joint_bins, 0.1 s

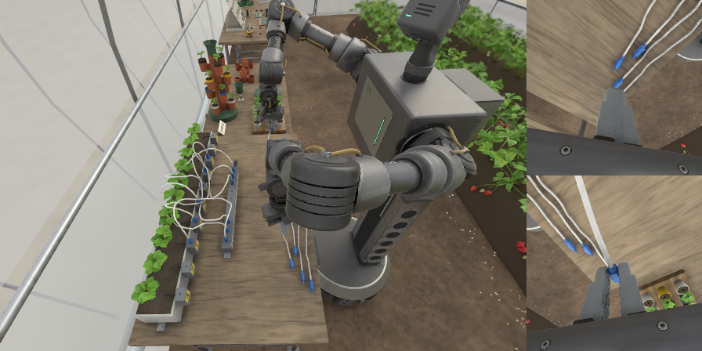R joints 116 28 -127 123 -68 10 -74, 434 -272 200, -6 -17 -98, 95 -32 0, 12. L joints 116 27 -126 124 -68 11 -66, 425 257 200, -7 17 -98, -92 -40 0, 0. Torso joints 778. Base. Camera 474 627 884, 1 -66 -75, -100 3 -4

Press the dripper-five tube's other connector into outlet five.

128 128 128 128 128 128 128 0 126 127 127 127 128 127 127 0 128 128 128 128
